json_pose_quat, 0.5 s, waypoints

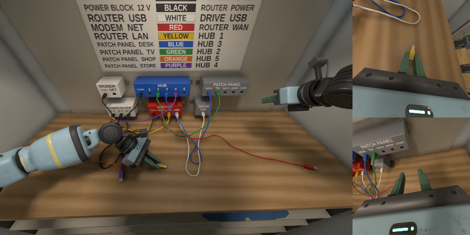R 586 -351 223, 77 8 -64, 9 -100 -1, 34. L 447 75 16, -16 -70 -70, -97 23 0, 12. Base. Head 0 40. Camera 188 0 475, 76 0 -64, 0 -100 0
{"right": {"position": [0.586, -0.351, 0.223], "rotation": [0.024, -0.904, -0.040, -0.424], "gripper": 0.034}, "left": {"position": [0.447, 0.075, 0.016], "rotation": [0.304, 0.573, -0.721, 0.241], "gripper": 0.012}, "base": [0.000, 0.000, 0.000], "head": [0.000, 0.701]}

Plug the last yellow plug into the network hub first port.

{"right": {"position": [0.586, -0.350, 0.223]}, "left": {"position": [0.458, 0.119, 0.081], "rotation": [0.305, 0.576, -0.719, 0.239], "gripper": 0.000}}
